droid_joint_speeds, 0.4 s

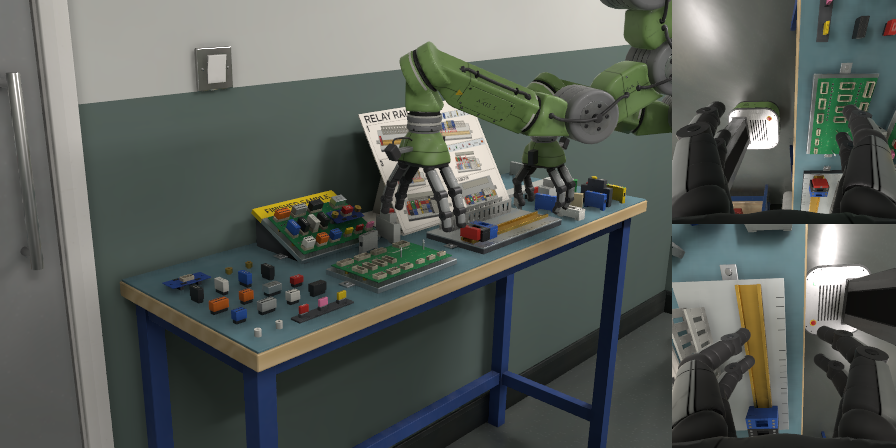R joints -41 -25 55 74 123 138 -11, 345 9 73, 0 -10 -99, -100 2 0, 74, tips 18 -45 147, 18 45 147, -18 45 147, -18 -45 147. L joints 58 -25 74 63 120 148 -121, 279 519 163, 0 0 -100, 100 -4 0, 126, tips 18 74 147, 18 -74 147, -18 -74 147, -18 74 147. Torso joints 829. Base. Camera -569 1529 545, 70 -66 -29, -69 -73 -1

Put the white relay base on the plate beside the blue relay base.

[0.58, -0.37, 0.07, 0.22, -0.02, -0.15, -0.49, 0.41, 0.000, 0.000, 0.000, 0.000, 0.000, 0.000, 0.000, 0.000, 0.000, 0.000, 0.000, 0.000, 0.00, 0.01, -0.01, -0.01, 0.00, 0.00, 0.00, 0.00, 0.000, 0.000, 0.000, 0.000, 0.000, 0.000, 0.000, 0.000, 0.000, 0.000, 0.000, 0.000, 0.000, 0.000, 0.000, 0.000]
